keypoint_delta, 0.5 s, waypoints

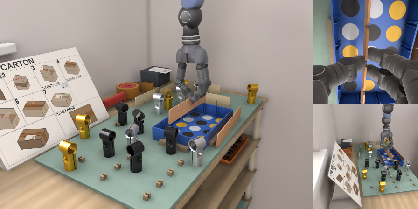R 121 346 926, 6 100 -8, 83 -9 -55, 0, tips 0 -10 175, 15 9 177, -15 9 177. Base. Camera 470, 0 38 93, 100 1 0

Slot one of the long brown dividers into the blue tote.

R501505499500499500500500500t500523488i500482492m500481491 B500500500
